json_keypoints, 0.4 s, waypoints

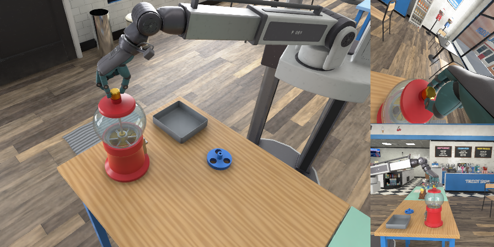R 679 -492 350, -1 0 -100, 74 -68 0, 22, tips 14 30 121, 24 69 124, 6 66 123, -8 28 67, -16 30 58. Base. Camera 1153 -5 835, -65 -34 -68, -49 87 3
{"arm": {"points": [679.7, -492.0, 469.5, 663.2, -478.2, 349.6, 694.0, -506.5, 349.4], "thumb": [14.5, 30.4, 121.3], "index": [23.9, 68.5, 123.6], "middle": [5.7, 65.9, 122.7], "ring": [-7.9, 27.8, 67.2], "little": [-16.5, 30.1, 58.0]}, "base": [0.0, 0.0, 0.000]}

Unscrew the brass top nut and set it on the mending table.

{"arm": {"points": [679.3, -492.7, 469.1, 665.9, -493.8, 349.1, 692.6, -491.4, 349.1], "thumb": [15.5, 38.1, 118.7], "index": [22.7, 57.1, 120.6], "middle": [5.7, 59.5, 120.4], "ring": [-7.9, 29.1, 64.4], "little": [-16.3, 30.7, 57.8]}, "base": [-0.1, 0.1, 0.000]}
